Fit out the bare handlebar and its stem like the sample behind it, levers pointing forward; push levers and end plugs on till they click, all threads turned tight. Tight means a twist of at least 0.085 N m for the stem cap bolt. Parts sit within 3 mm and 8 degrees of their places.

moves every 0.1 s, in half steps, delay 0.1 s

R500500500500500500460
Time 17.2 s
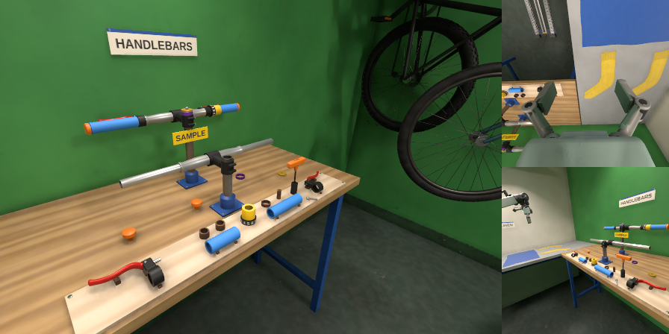C525 R445520239500600500427500431096e468472235

R504504510498506500460
R508508524498514502460
R520516550496528502474
R530522574492540504500
R544528596490546504500
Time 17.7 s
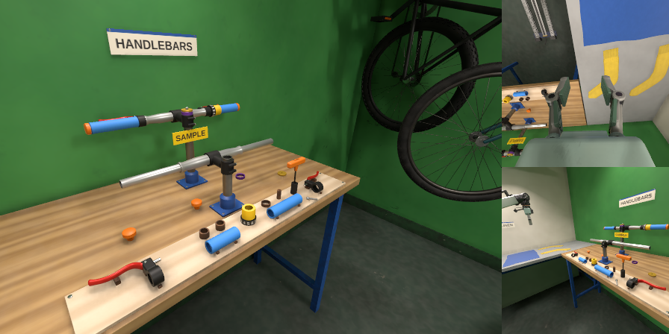C525 R447522245499600498419498441054e471474242

R556532610490546504500
R566532616492536502500
R574532616496524502500
R580532614498512500500
R584530612500508500500
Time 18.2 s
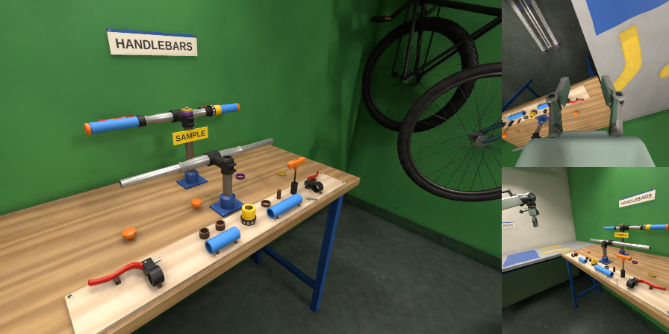C525 R461529269496600493408494462054e485481264

R586530610500506500500
R586530612500506500500
R588532612
R586532610498504500500
R588532610498504500500
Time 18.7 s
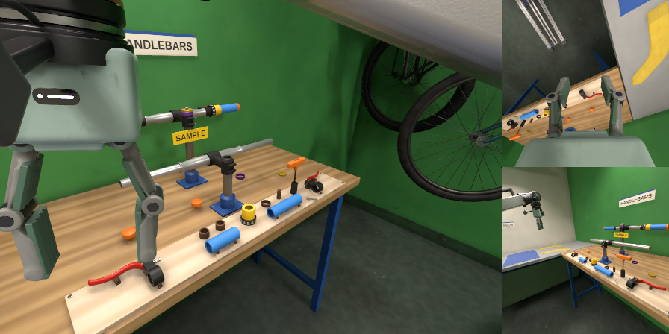C525 R479535291495600493406493466054e502487284

R586530610500506500500
R588530610500506500500
R586530610500506498500
R586530610500506500500
R586530610500506500500
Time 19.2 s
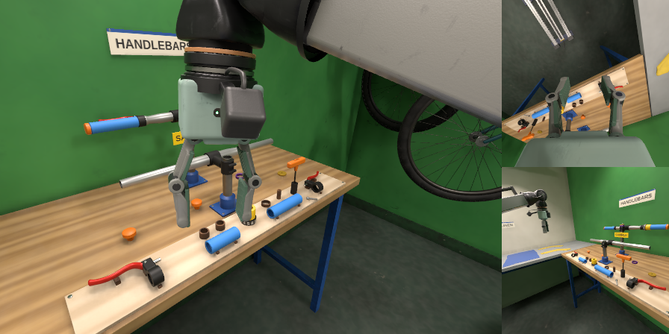C525 R497542314495600492405493470054e519493304

R588530610500506500500
R588530610
R590530608498512498500
R590530608494522500500
R592528606492534500500
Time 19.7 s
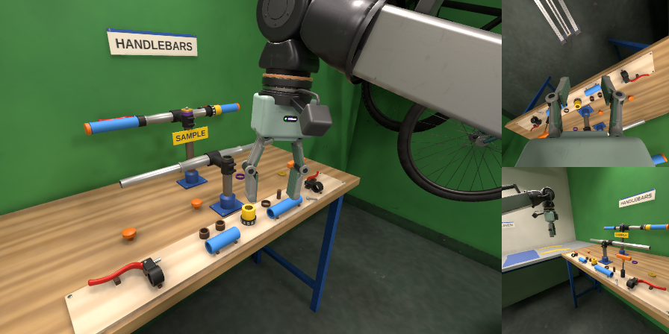C525 R515548336494599491403492477054e536498325

R592528606490538500500
R592528604490542498500
R594528604490542498500
R594528606490542498500
R594528604490540498500
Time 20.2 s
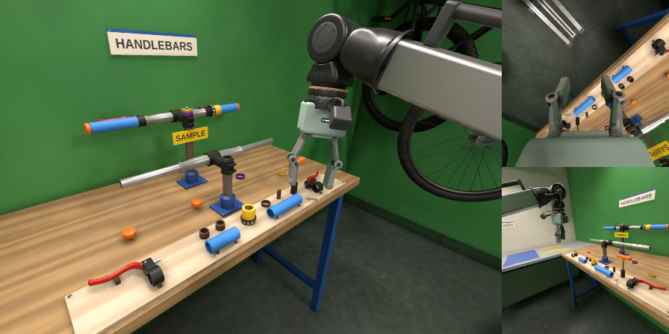C525 R533553356492599486400492503054e550503342

R594528604490540498500
R594528604490540496500
R594526604488542496500
R594528606488542496500
R588526598488538496500
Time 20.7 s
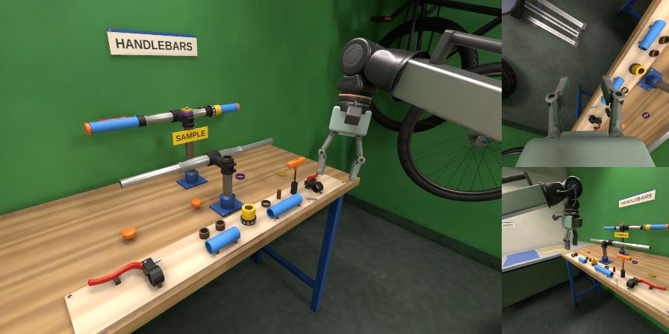C525 R554559380488597480406496535054e572509369

R578524588490534496500
R562518568492526496500
R544514550496518498500
R528508530498512498500
hold
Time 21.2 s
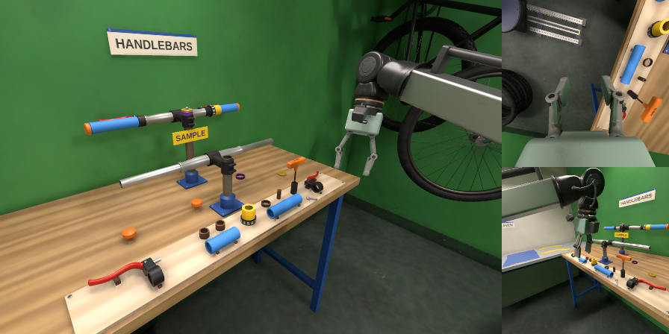C525 R566563393486596477414499551054e583513382

hold
hold
hold
B501500500
B506500500
B514500500
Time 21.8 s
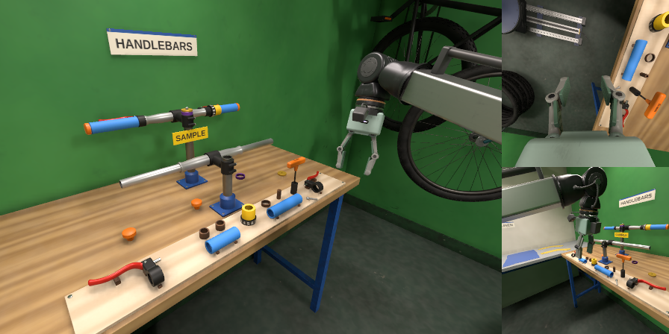C525 R567563394486596478415500553054e584513385

B524500500
B534500500
B544500501
B552500501
B558500501
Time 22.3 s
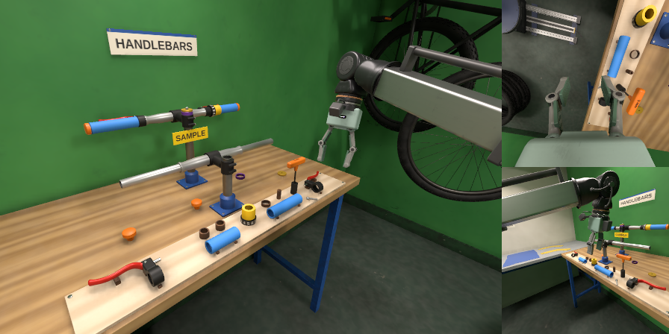C525 R554563408486596478415500552054e571513398

B563500500
B567500500
B570500501
B571500501
B571500501
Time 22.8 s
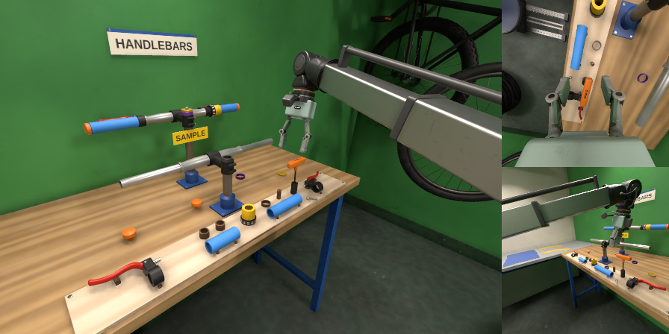C525 R529563433486596477415500552054e546513424

B569500500
B566500501
B562500501
B557499501
B550499500
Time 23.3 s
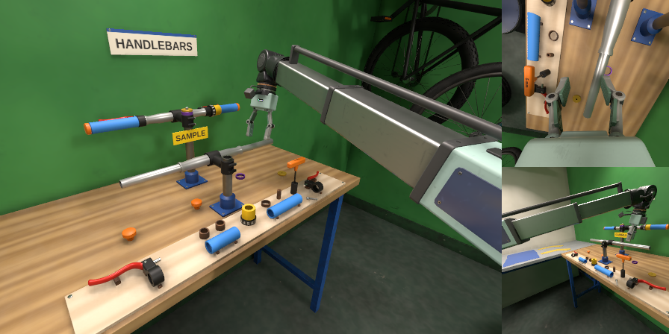C525 R507563456486596477415500552054e526513444

R502500500 B542500500
B533500500
B523500500
B513500500
hold
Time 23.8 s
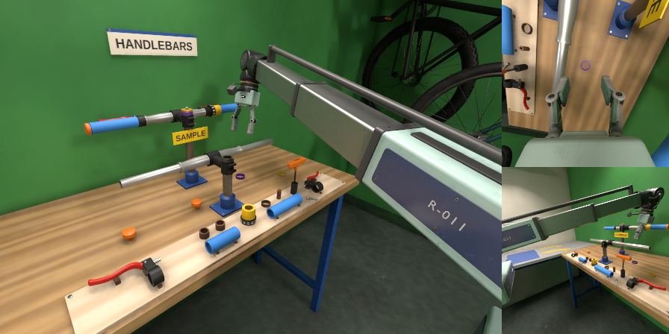C525 R494563470486596477415500552054e512513460

hold
hold
hold
hold
R496512510
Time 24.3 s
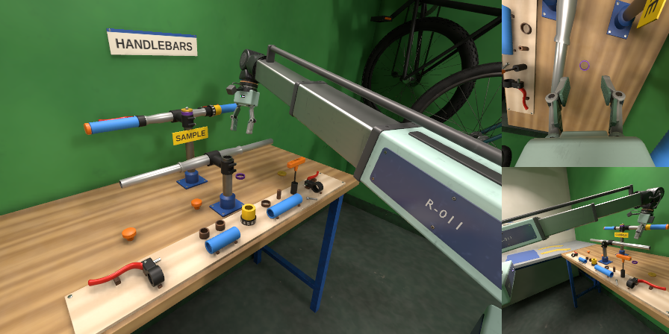C525 R494563469486596477415500552054e512513460

R490530520
R484556536
R484578542498500500500
R496602534490500506500
R510618516480500512500
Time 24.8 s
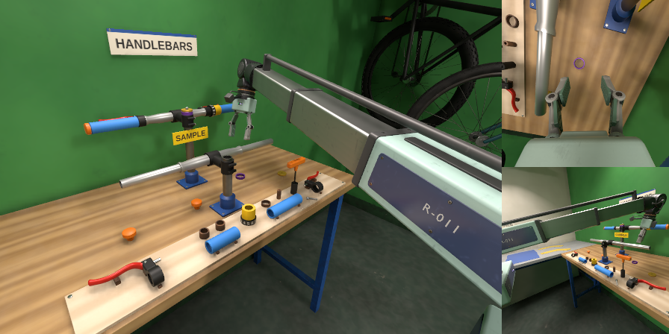C525 R492573475486596477415500552054e510519464

R520616490478502514500
R520600470482502512500
R516574462
R512550466
R506526480
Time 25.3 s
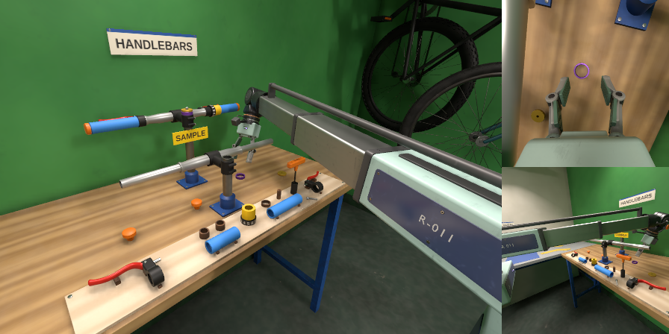C525 R496594471479591466415500553054e516543467

R502512490
hold
hold
hold
R498516492
R494534486
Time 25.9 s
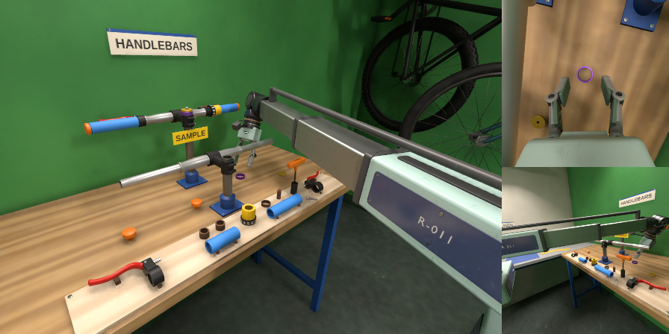C525 R496596470479591466415500553054e517545466

R490548480498498500500
R490550480
R490542484
R494532488500500500469
R496518494
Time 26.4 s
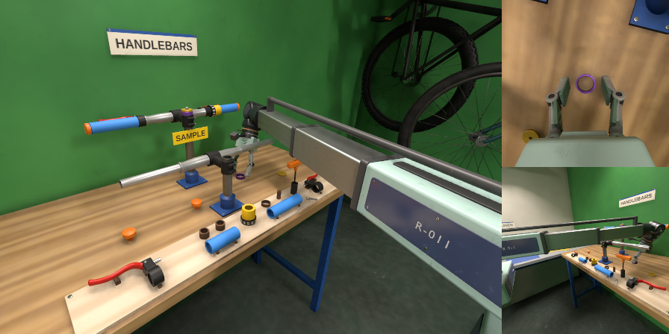C525 R494605466479591465415500552054e515553463

hold
hold
hold
hold
R498484502
R496464504500504500500
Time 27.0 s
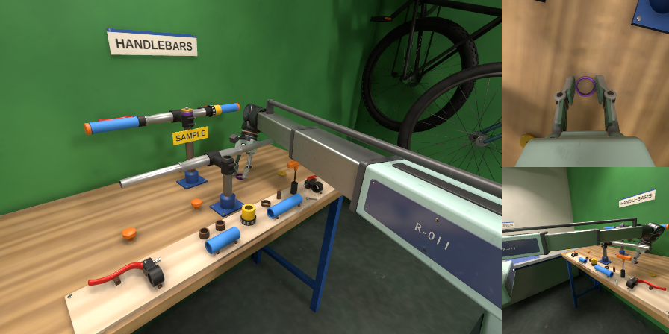C525 R494606466479591465415500552035e515553463

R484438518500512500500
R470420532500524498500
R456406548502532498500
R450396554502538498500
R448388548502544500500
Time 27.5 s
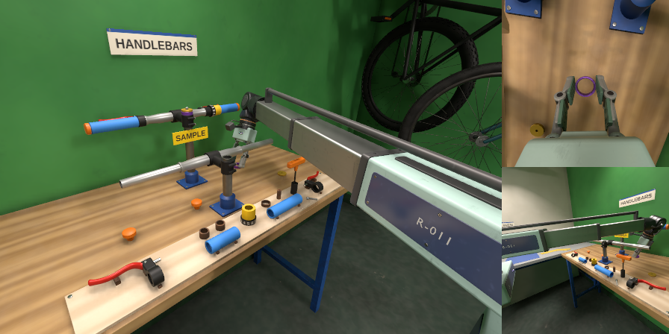C525 R490594470476591467421501561035e513543466

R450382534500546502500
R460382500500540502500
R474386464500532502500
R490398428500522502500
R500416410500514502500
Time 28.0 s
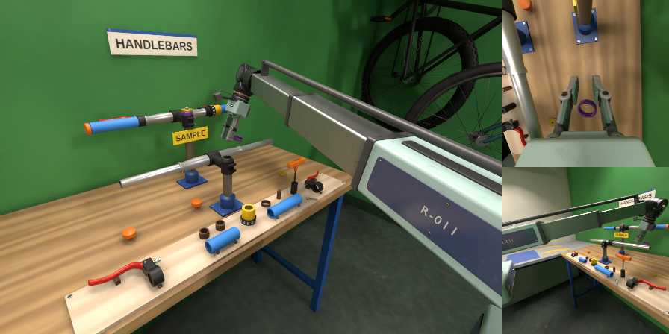C525 R481570475468592476441501581023e508521466

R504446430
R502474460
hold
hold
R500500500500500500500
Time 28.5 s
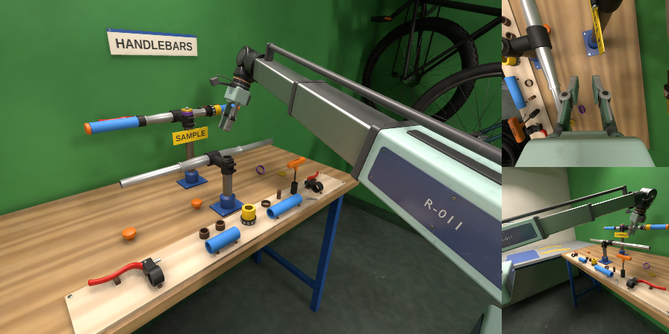C525 R481559463466591478446500584023e510512453

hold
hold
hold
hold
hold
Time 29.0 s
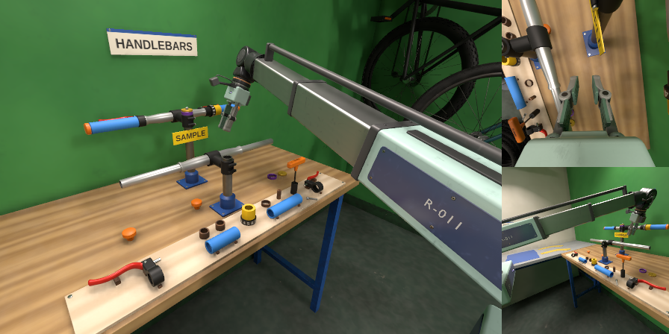C525 R481559463466591478447500585023e510512453

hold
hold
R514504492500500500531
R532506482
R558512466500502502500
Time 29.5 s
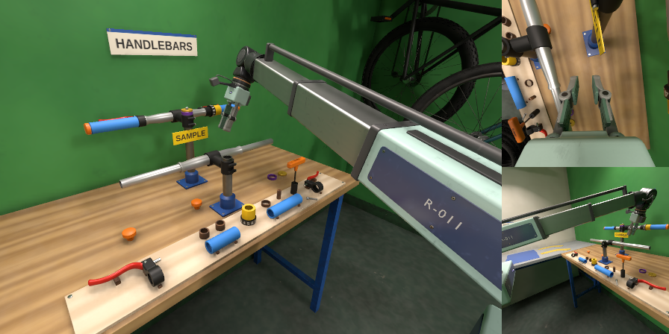C525 R482560462466591478446500584024e512512452

R580518452
R600522442498504504500
R614526436
R620530436498504504500
R620538444498504504500
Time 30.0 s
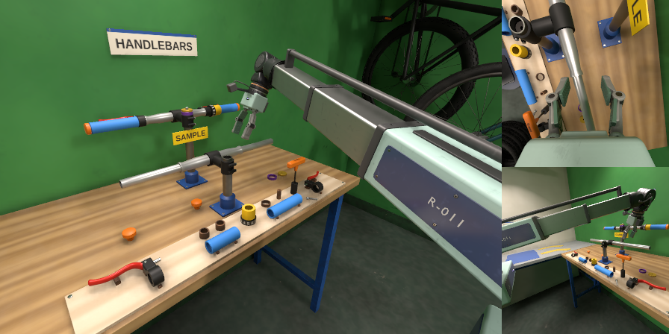C525 R497563453464591479448499585054e526516442

R614554472496510510500
R606570504494516516500
R592584540492522520500
R578592562490524524500
R562594578490526526500
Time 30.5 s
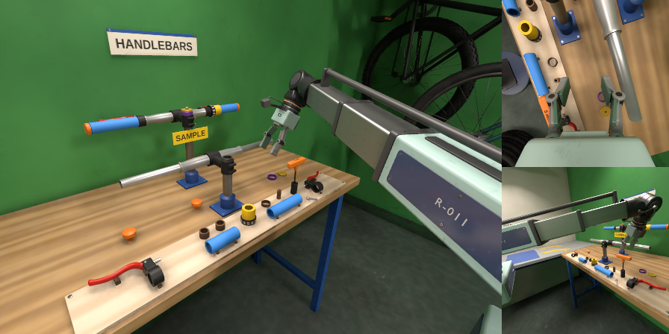C525 R520574448455587479455498589054e551528436

R550594586488526528500
R540586582488524526500
R532576572488522522500
R524556554492516516500
R516538536494512512500
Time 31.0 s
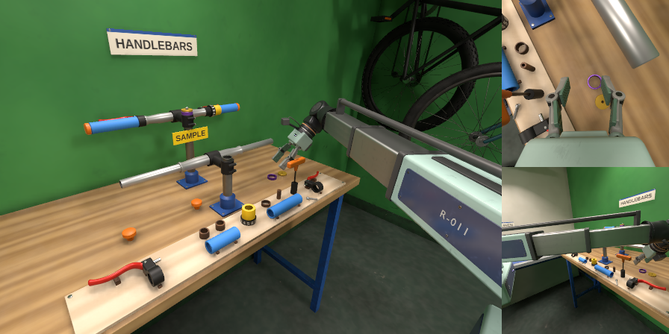C525 R531594466435574482473499596054e572553452

R508520520
hold
R502504502
hold
hold
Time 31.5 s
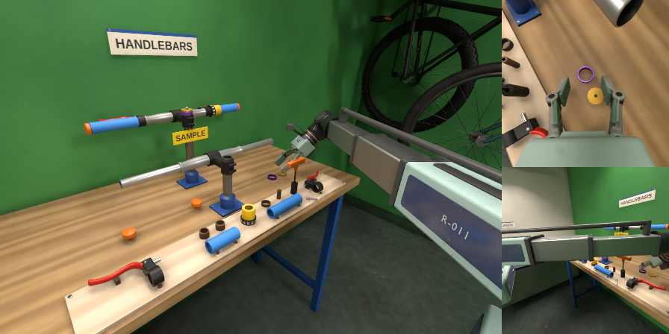C525 R533598469431571484477500597054e574557454

R488512498
R476526494
R464538492
R462540490
R468532492
R476524494500500500469
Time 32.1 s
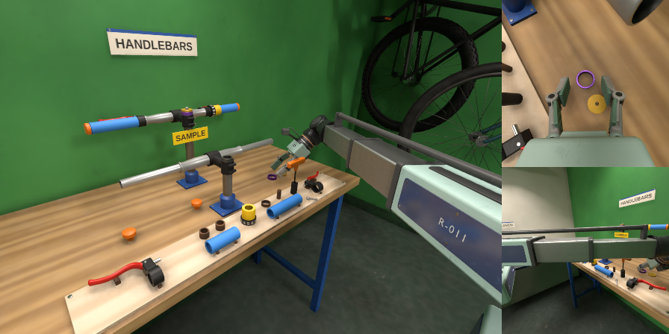C525 R528604468431571484477500597054e569562452

hold
hold
R498500500
hold
hold
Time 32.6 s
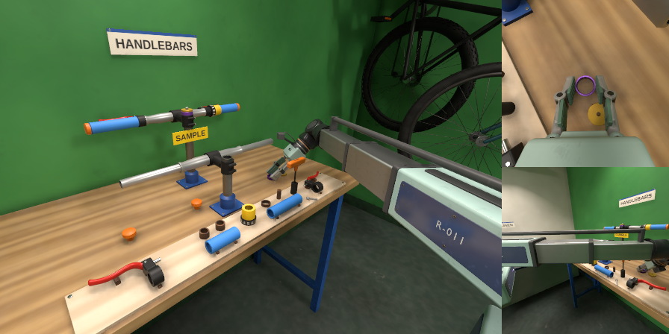C525 R525606468431571484477500597035e567564452

R500484498
R498466494
R492442476
R482428458500498500500
R474414440500496500500
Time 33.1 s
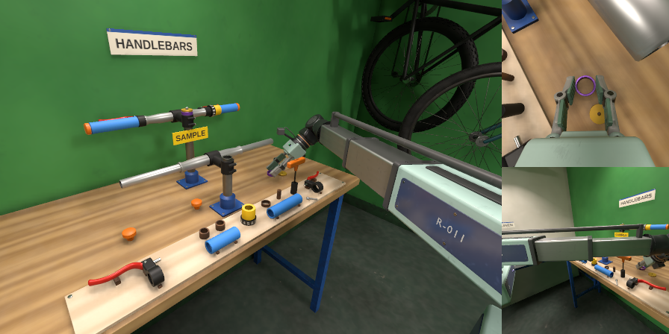C525 R525600466431571484477500597035e567560451

R470406430
R468402426500496500500
R468400424500496500500
R466398424500496502500
R464400422500496502500
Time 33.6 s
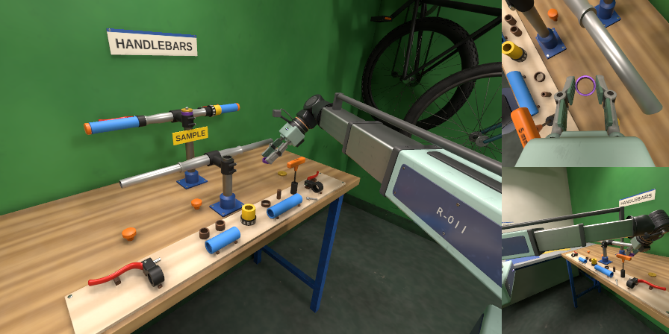C525 R518578450432571482474500597035e560539435

R454408422500494502500
R444418420498492500500
R428434418498488500500
R418448416498486500500
R412462414500486502500
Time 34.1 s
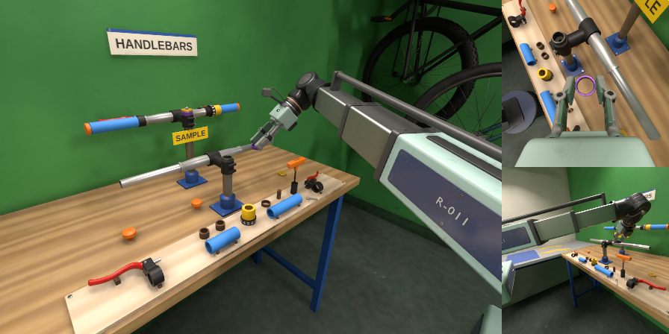C525 R505562433433571478468500595035e549525422

R410472412500488502500
R418482418500488502500
R428490428500490500500
R450506450
R472520470
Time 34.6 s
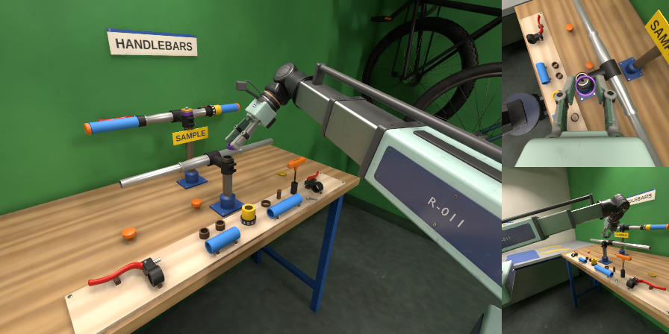C525 R489558418435571473461500592035e535522410

R490520488
hold
hold
hold
R500508502
R500516502
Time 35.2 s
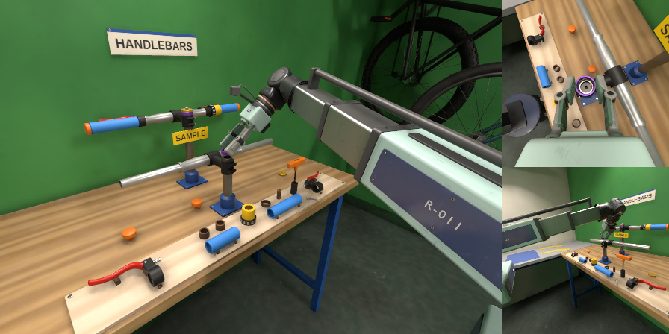C525 R488561416435571472461500592035e534525409

R500518502
R500516500
R500514500
R500514500
R500512500
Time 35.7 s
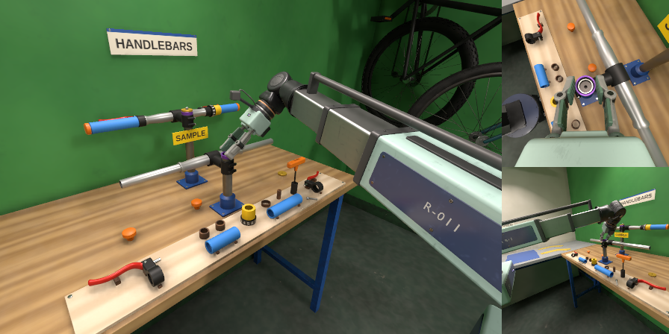C525 R488564416435571472461500592035e534528409

R500512500
hold
R500504500500500500516
hold
R500498500
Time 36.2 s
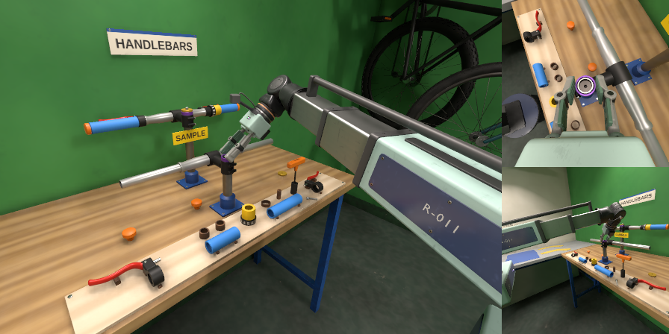C525 R488566416435571472461500592041e534529409

hold
hold
hold
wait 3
R512488504
R526476514500502498500
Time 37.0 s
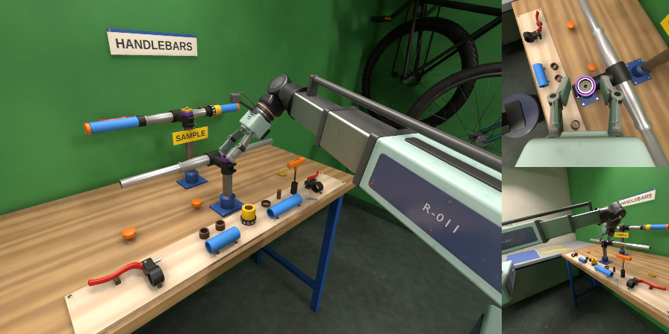C525 R488565416435571472461500592051e534529409

R548476534498510490500
R564488556496520480500
R578512580494532470500
R584530594492542462500
R584546602494548460500
